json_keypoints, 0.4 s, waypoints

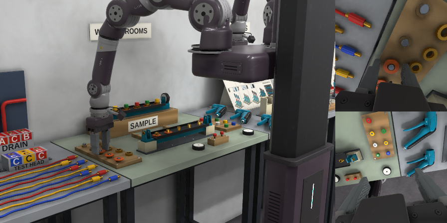R 377 -356 1076, 0 0 -100, 0 -100 0, 94. L 443 332 835, 1 1 -100, 26 -97 0, 45. Base. Camera -739 1107 1298, 71 -66 -23, -68 -73 0
{"right": {"points": [377.0, -355.9, 1196.2, 376.7, -298.9, 1076.2, 376.7, -412.9, 1076.2]}, "left": {"points": [442.1, 331.6, 954.6, 451.1, 301.1, 834.4, 434.3, 363.7, 834.7]}, "base": [0.0, 0.0, 0.000]}

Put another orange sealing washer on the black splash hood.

{"right": {"points": [376.9, -355.6, 1196.2, 376.7, -298.6, 1076.2, 376.7, -412.6, 1076.2]}, "left": {"points": [442.0, 331.5, 954.2, 446.1, 320.4, 834.2, 439.6, 344.3, 834.3]}, "base": [-0.3, 0.3, 0.000]}
